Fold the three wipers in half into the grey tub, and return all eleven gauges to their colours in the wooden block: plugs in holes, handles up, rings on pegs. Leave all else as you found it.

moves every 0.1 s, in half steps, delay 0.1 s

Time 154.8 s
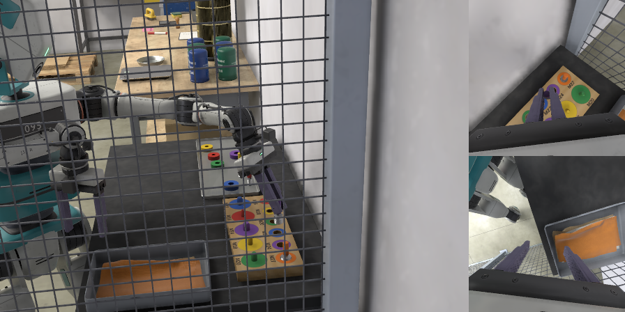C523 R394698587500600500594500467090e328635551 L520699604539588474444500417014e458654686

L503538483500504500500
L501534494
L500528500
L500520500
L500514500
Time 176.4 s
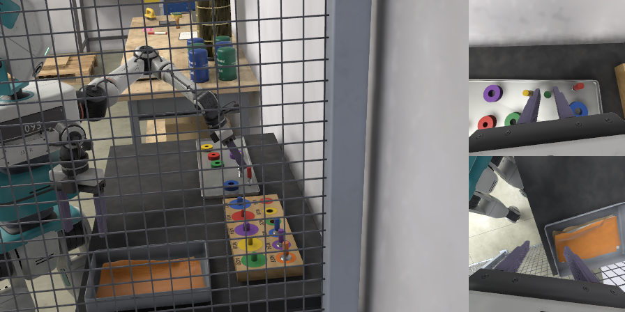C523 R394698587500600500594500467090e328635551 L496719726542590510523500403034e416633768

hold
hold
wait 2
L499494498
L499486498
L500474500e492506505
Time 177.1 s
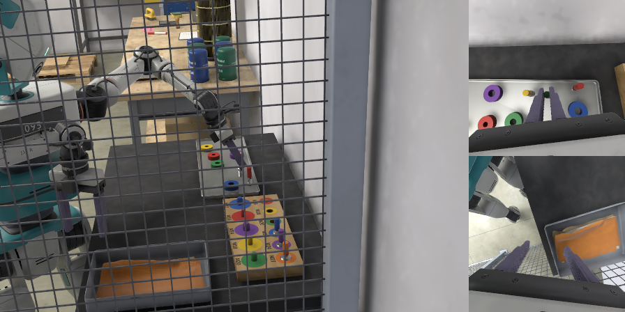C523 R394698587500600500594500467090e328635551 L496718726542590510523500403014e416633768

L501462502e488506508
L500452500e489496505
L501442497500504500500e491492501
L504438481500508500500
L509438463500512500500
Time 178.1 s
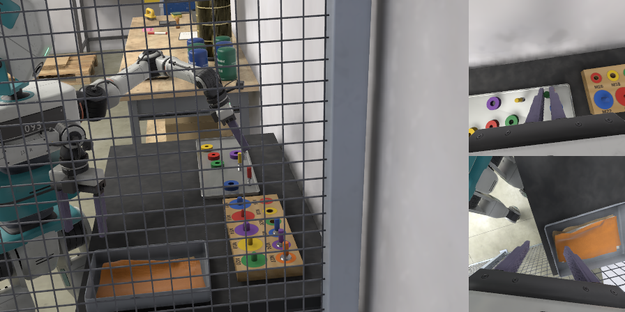C523 R394698587500600500594500467090e328635551 L500696708542591503509500400014e424636764

L521498412499518498500
L519500413499518498500
L521500415500520500500
L519500413500520500500
L521498412499518498500
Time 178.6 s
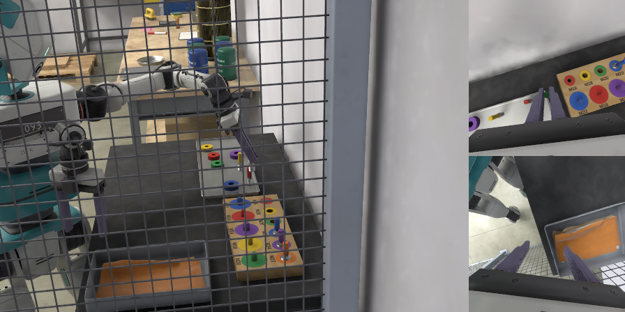C523 R394698587500600500594500467090e328635551 L506696682541591495489500401014e442647748

L519500413499518498500
L519500413499520498500
L519498413499520498500e535518434
L521498412499518498500
L521500415499516498500
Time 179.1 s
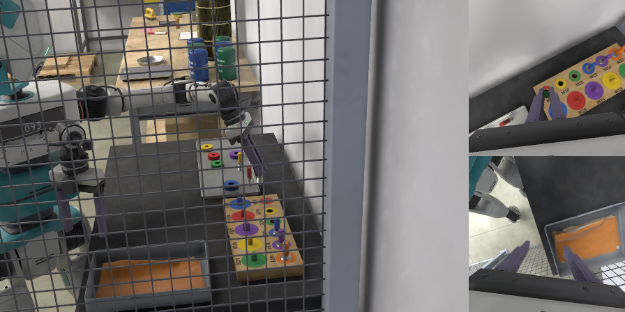C523 R394698587500600500594500467090e328635551 L512696658540591487471499404014e453655729

L518504419500516500500
L517508424501514497500
L514512431499512498500
L513520444499512498500
L513526453499510498500
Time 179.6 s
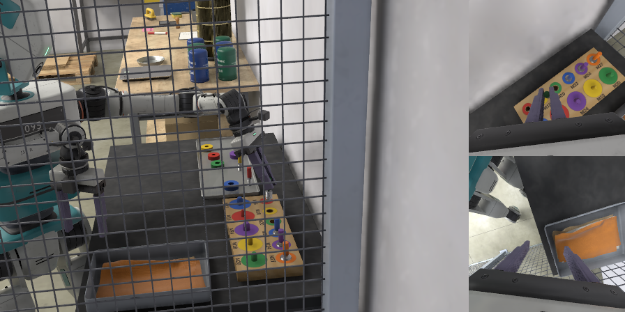C523 R394698587500600500594500467090e328635551 L516698638538591483460500409014e457658714

L507534471500506500500
L502536484500504500500
L501534494
L502528499
L500520500
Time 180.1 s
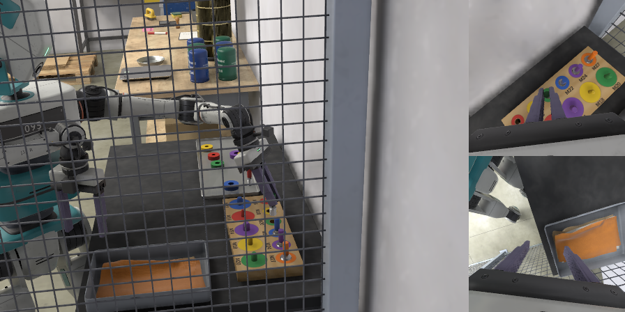C523 R394698587500600500594500467090e328635551 L518708631538591481454500411014e457662709

L500512500
hold
hold
hold
L498500501
hold
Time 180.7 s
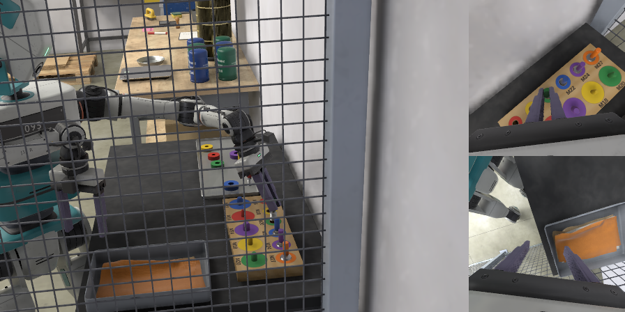C523 R394698587500600500594500467090e328635551 L518710631538591481454500411014e457662709

L500504500
L500504500
L500506500
L500506500
L500506500
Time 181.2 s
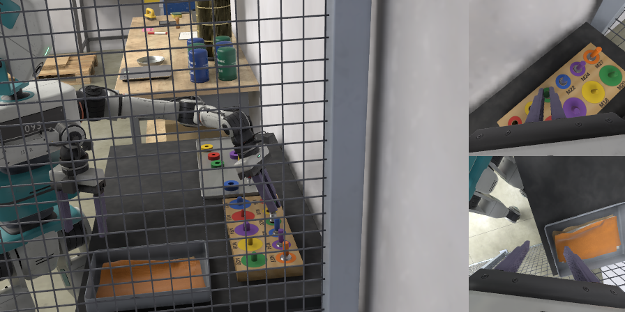C523 R394698587500600500594500467090e328635551 L518712631538591481454500411014e457663710

L500506500
L500508500
L500508500
L498510501
L498510501
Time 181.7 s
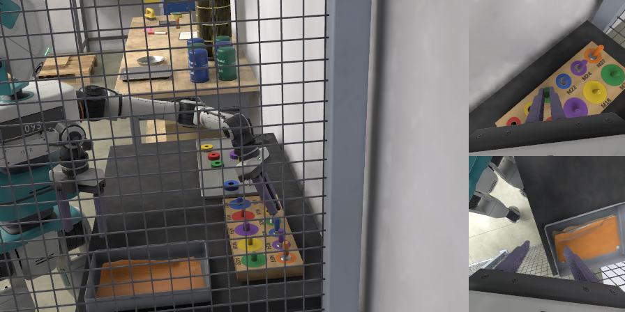C523 R394698587500600500594500467090e328635551 L518713631538591480454500411014e457663710

L500510500
L500510500
L500508500
L500506500
hold
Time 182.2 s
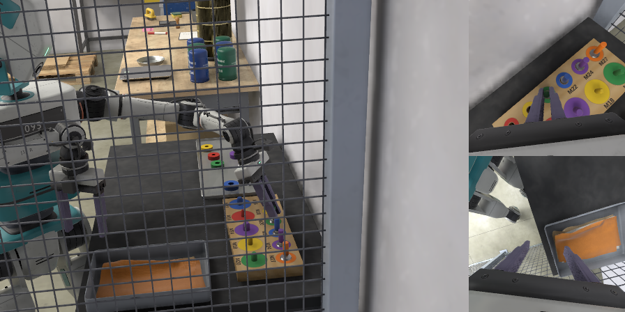C523 R394698587500600500594500467090e328635551 L518716631538591480454500411014e457664710

L500502500
hold
hold
L500502500500500500520
hold
L500500500
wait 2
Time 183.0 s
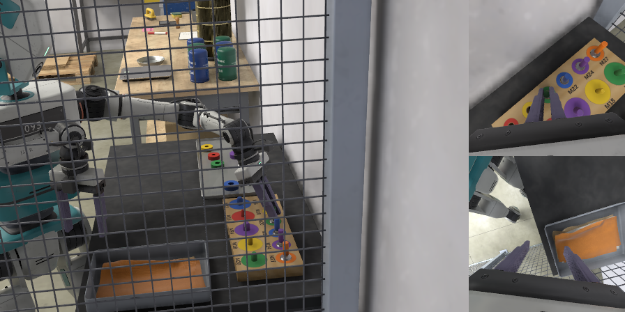C523 R394698587500600500594500467090e328635551 L518717631538591481454500411028e457665710

hold
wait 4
L500494500
L500486500
L500474500e502484503
L499464503
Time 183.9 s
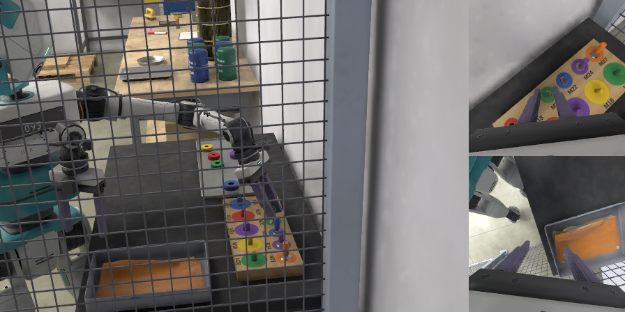C523 R394698587500600500594500467090e328635551 L518715631538591480454500411034e457664710

L499454510
L494452520500498500500
L490460543500492500500
L487472568500486500500
L484486582500484500500
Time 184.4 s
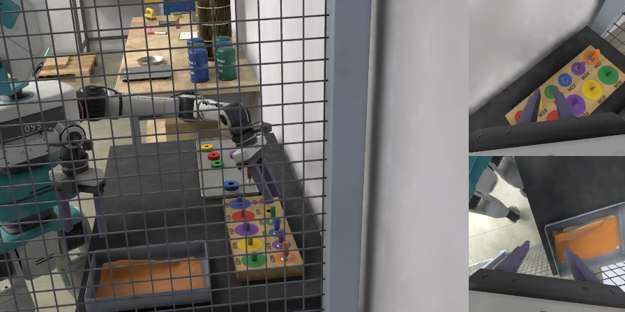C523 R394698587500600500594500467090e328635551 L517704636539590481457500410034e457659714

L482494586500484500500
L482500586501482502500
L482500586501482502500
L481500587499480503500
L482500589499480503500
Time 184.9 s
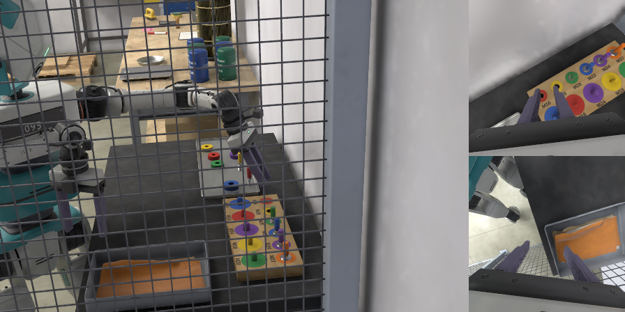C523 R394698587500600500594500467090e328635551 L512702660541590488472500404034e451655734

L482500586501480502500
L482500586500480500500
L481502587500480500500
L482500589501480502500
L483500588501478502500
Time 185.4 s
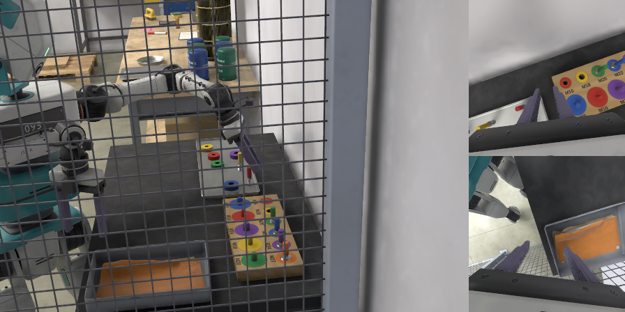C523 R394698587500600500594500467090e328635551 L506702686543590496493499400034e437643754

L482502586501478502503e453472541
L481500587501480502500
L481500587500480500500
L481500587500482500500
L482500586501482502500
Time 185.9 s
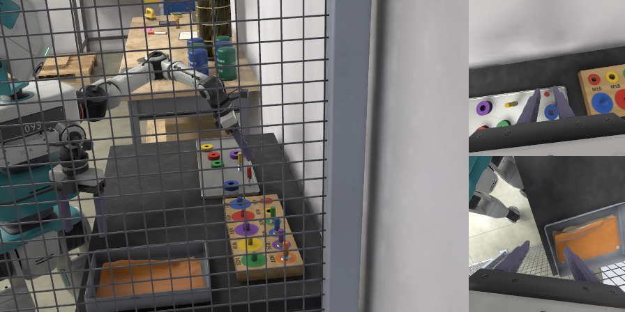C523 R394698587500600500594500467090e328635551 L501702710543590505513499401037e422634765

L482502586501482502500
L483506583500484500500
L483510576500486500500
L485518565500488500500
L490532547500492500500
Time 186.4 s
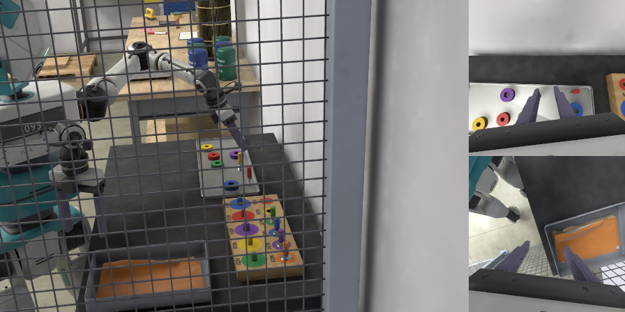C523 R394698587500600500594500467090e328635551 L497704733541591511527499404037e409628770

L494542528
L499544513501498502500
L499542503e512512500
L500536500
L500528500
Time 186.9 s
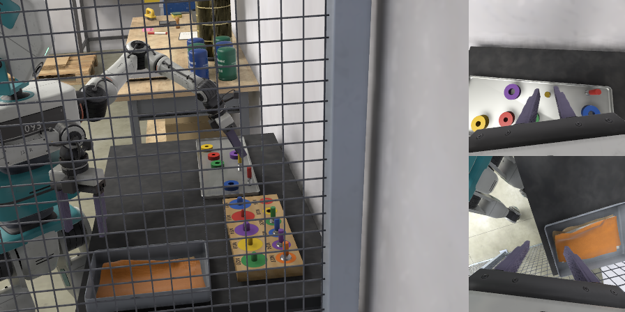C523 R394698587500600500594500467090e328635551 L496715738540591512530500405037e410630770

L500520500
L500512500
hold
hold
L500500500500500500463
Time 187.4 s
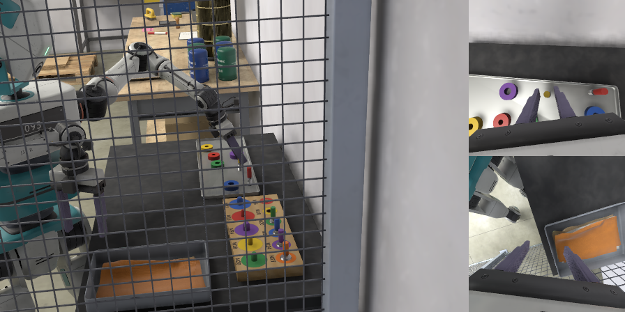C523 R394698587500600500594500467090e328635551 L496719738540591513530500405037e411630770

hold
hold
hold
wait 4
L500492500
L500484500
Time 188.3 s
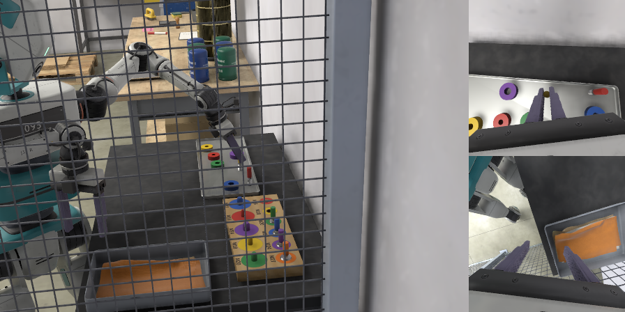C523 R394698587500600500594500467090e328635551 L496719738540591513530500405014e411630770

L500472500
L500460500
L501448497500502500500
L503440493500506500500
L506436477500510500500
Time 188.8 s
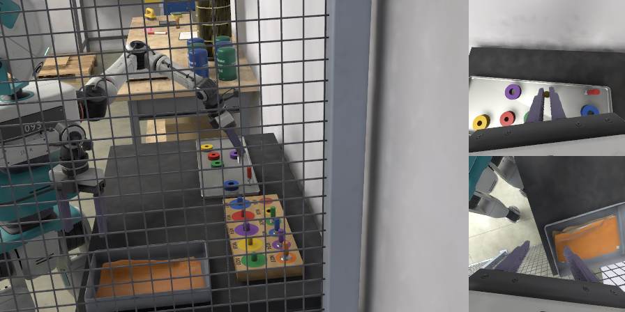C523 R394698587500600500594500467090e328635551 L496708738540591512529500404014e408628770

L511440455500512500500
L515458432500516500500
L520476417500518500500e546522486
L523490411500518500500
L522496409500518500500
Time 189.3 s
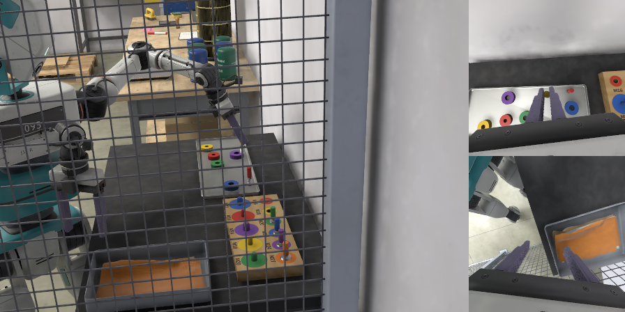C523 R394698587500600500594500467090e328635551 L500696721541591506515500401014e418632767

L520500410499518498500
L520500410499520498500
L522500409500520500500
L522500409500520500500
L520500410499520498500
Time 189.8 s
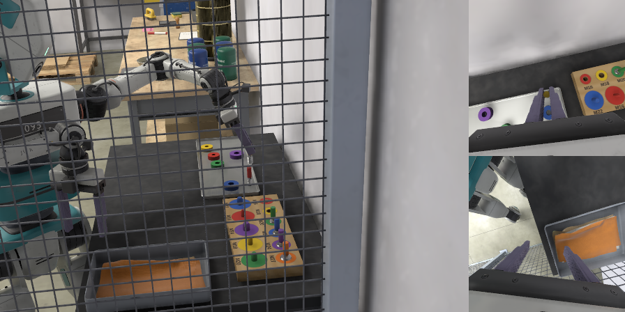C523 R394698587500600500594500467090e328635551 L505696699542591500499500400014e431638759

L520500410499520498500
L522500409499520498500
L522500409499520498500
L520500410499520498500
L519502413500518500500
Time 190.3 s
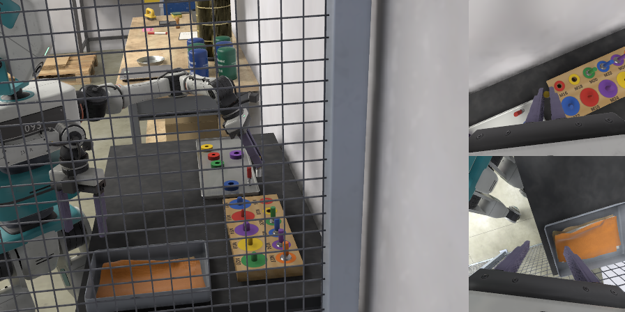C523 R394698587500600500594500467090e328635551 L510696674541591491480500402014e446650744

L518506419502516499500
L517510424501514497500
L515518435499512498500
L512526449499510498500e512510463
L507532467499508498500
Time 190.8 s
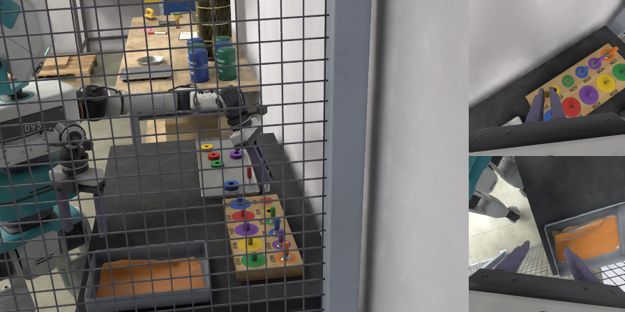C523 R394698587500600500594500467090e328635551 L515699652539591486466500406014e454659725

L504536481
L502536492
L501530497500502500500
L498522501
L498512501
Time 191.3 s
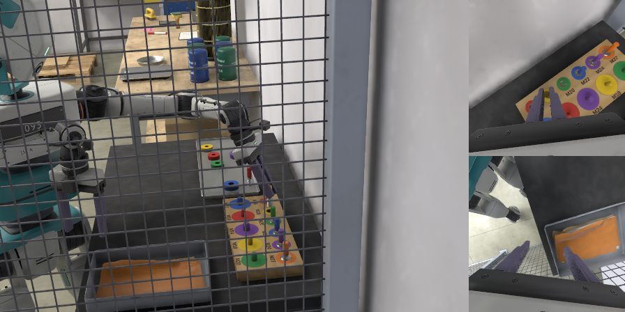C523 R394698587500600500594500467090e328635551 L516708647539591484462500408014e454661723

L500506500
hold
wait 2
L498500501
hold
L498502501
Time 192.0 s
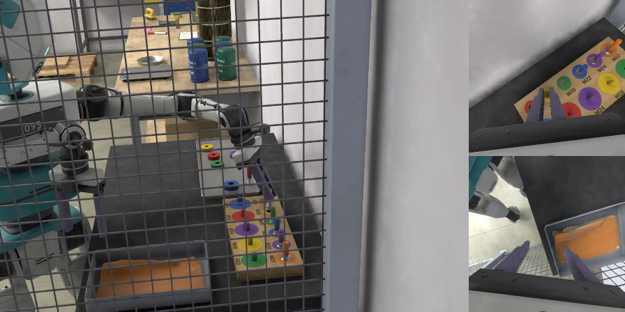C523 R394698587500600500594500467090e328635551 L516710647539591484462500408014e454662723

L498504501
L500506500
L500506500
L500508500
L500508500
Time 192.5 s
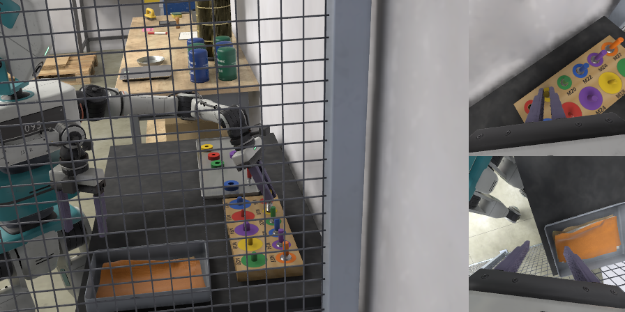C523 R394698587500600500594500467090e328635551 L516712647539591484462500408014e454662724

L500508500
L500508500
L500510500
L500510500
L500510500
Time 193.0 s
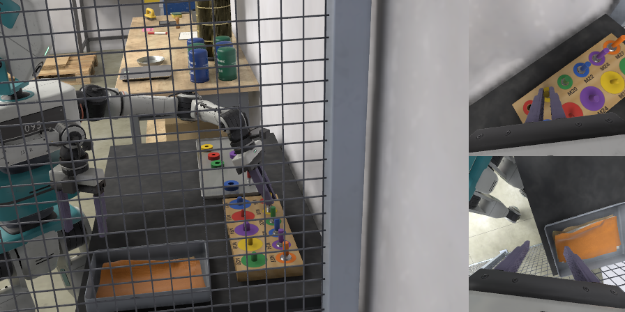C523 R394698587500600500594500467090e328635551 L516714647539591484462500408014e454663724

L500508500
L500508500
L500506500
L500504500
L500504500
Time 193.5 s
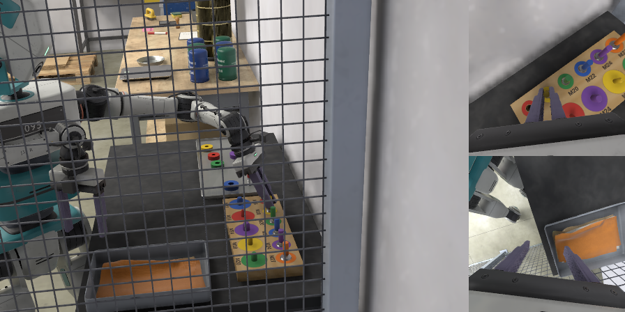C523 R394698587500600500594500467090e328635551 L516717647539591484462500408014e454663724

hold
hold
L500502500500500500520
L500500500
hold
hold
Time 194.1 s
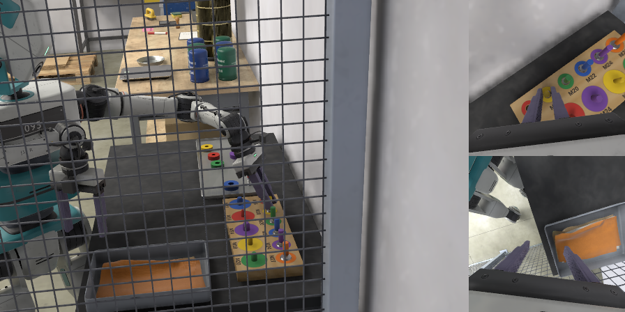C523 R394698587500600500594500467090e328635551 L516717647539591484462500408032e454663724

hold
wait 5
L500494500
L500486500
L500474500
L498464501
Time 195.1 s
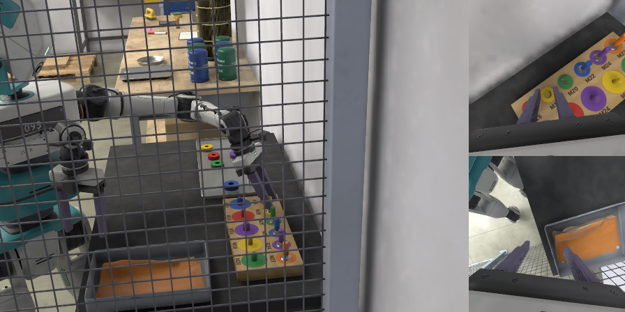C523 R394698587500600500594500467090e328635551 L516715647539591484462500408034e454663724

L497454509500498500500
L494452523500496500500
L490460547500490500500
L486472569501484502500
L482486581501480502500
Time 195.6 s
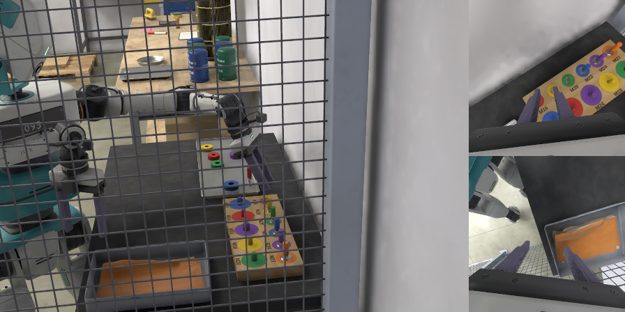C523 R394698587500600500594500467090e328635551 L514703655540590486467500406034e453659728

L482494586500478500500
L481500587500478500500
L481500587499478503500
L479500588499476503500
L479500588501476502500
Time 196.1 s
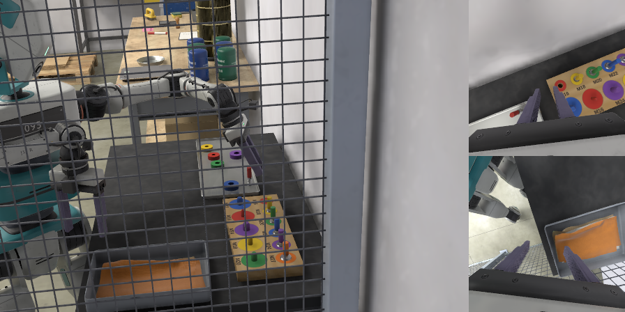C523 R394698587500600500594500467090e328635551 L509702679542591494487499401034e444650746

L481502587501478502500e454460550
L483506583500480500500
L483512576500482500500
L485518568501486502500
L489530548501490502500
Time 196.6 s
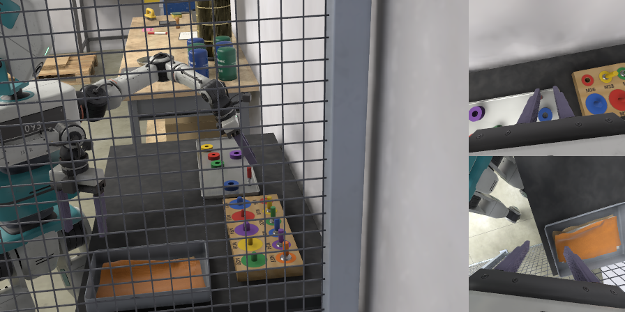C523 R394698587500600500594500467090e328635551 L504704703542591503508500400034e429636760

L494542530
L497546514
L498542504
L500536500
L500528500
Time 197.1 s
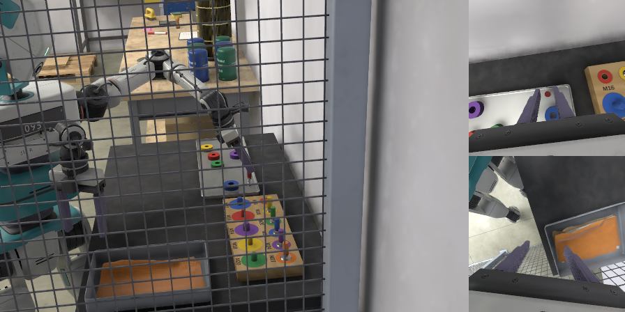C523 R394698587500600500594500467090e328635551 L503716707542591504510500400034e428635760

L500520500
L501512497
L500506500
hold
hold
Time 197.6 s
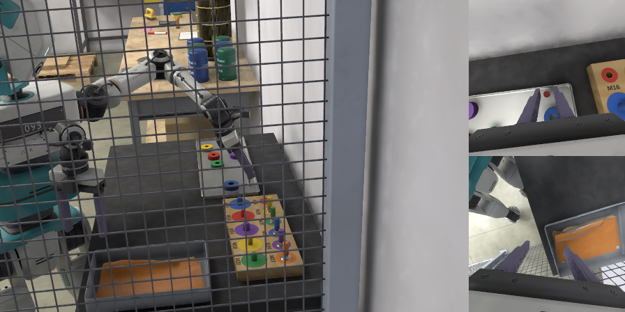C523 R394698587500600500594500467090e328635551 L503719707542591504510500400034e429635760

L500500500500500500466
hold
hold
hold
hold
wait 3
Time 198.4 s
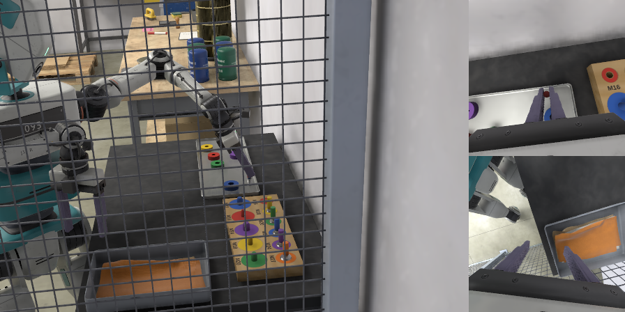C523 R394698587500600500594500467090e328635551 L503719707542591504510500400013e429635760

L500494500
L500486500
L500474500
L499466498
L501456494
L505450485500504500500
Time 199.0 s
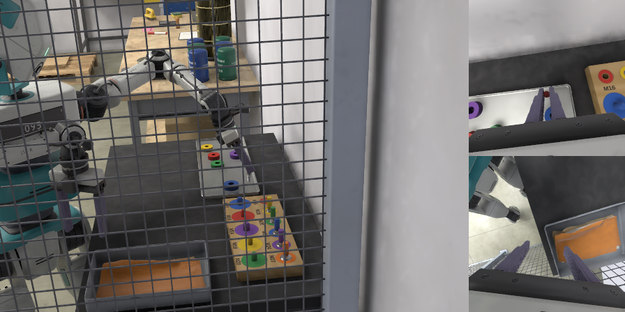C523 R394698587500600500594500467090e328635551 L503714707542591504510500400014e428635761

L510452465500510500500
L516460444500514500500
L520474429500520500500
L522486421500522500500
L521494419500522500500
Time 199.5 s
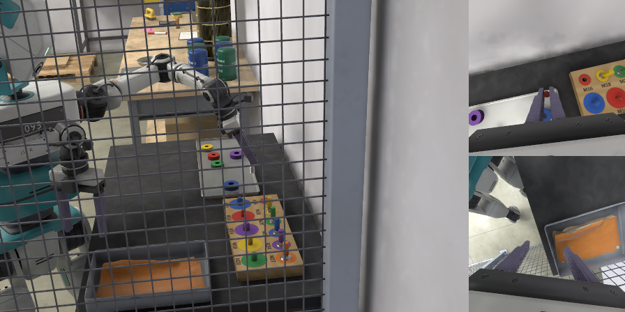C523 R394698587500600500594500467090e328635551 L506703695542591499499500400014e434639757

L520500422499522498500
L520504429499520498500
L518506433499518498500
L516508441499516498500
L514512448500512500500
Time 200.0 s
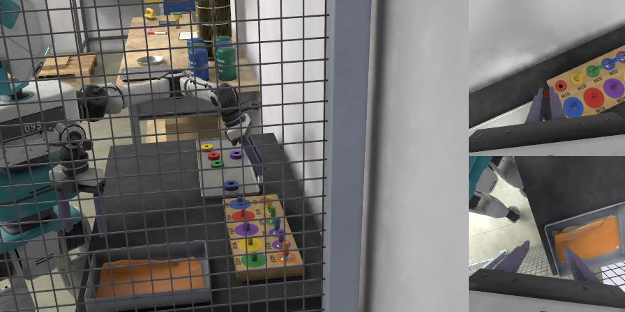C523 R394698587500600500594500467090e328635551 L512703673541591490478500403013e446652742

L511516459500508500500
L510520467
L506520477499502498500
L503522486
L501518494
